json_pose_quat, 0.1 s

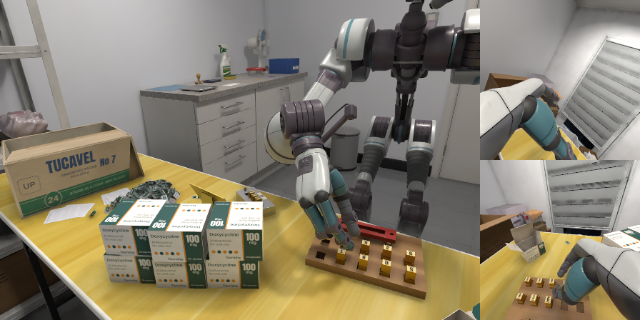R 914 -10 69, 1 58 -82, 100 -6 -3, 9, tips 21 37 153, 23 79 155, 9 54 93. L 702 122 467, 76 -48 -44, -59 -79 -15, 119, tips 21 14 152, 30 -130 154, 6 -130 154. Camera 1383 66 396, -78 -50 -37, -52 85 -5
{"right": {"position": [0.914, -0.010, 0.069], "rotation": [0.219, -0.696, -0.651, -0.209], "gripper": 0.009, "thumb": [0.021, 0.037, 0.153], "index": [0.023, 0.079, 0.155], "middle": [0.009, 0.054, 0.093]}, "left": {"position": [0.702, 0.122, 0.467], "rotation": [0.103, 0.792, -0.307, 0.518], "gripper": 0.119, "thumb": [0.021, 0.014, 0.152], "index": [0.030, -0.130, 0.154], "middle": [0.006, -0.130, 0.154]}}

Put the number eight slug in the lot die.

{"right": {"position": [0.918, -0.003, 0.062], "rotation": [0.220, -0.692, -0.654, -0.211]}, "left": {"rotation": [0.104, 0.792, -0.307, 0.518]}}
